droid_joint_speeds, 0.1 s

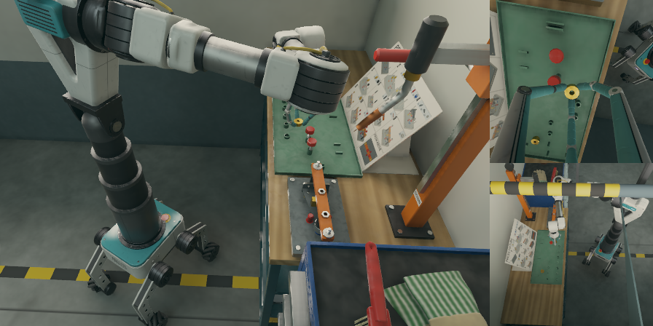R joints 63 83 -80 121 75 -76 -58, 434 -457 875, 3 -3 -100, -13 99 -3, 24, tips 0 -17 198, 16 10 199, -17 11 199. Torso joints 400. Base. Camera -421 -735 1583, 60 34 -72, 51 -86 2

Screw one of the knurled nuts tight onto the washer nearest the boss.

[-0.12, 0.61, -0.01, 0.37, 0.07, 0.15, -0.40, 0.85, 0.000, 0.000, 0.000, 0.000, 0.000, 0.000, 0.000, 0.000, 0.000, 0.000, 0.000, 0.000, 0.00]
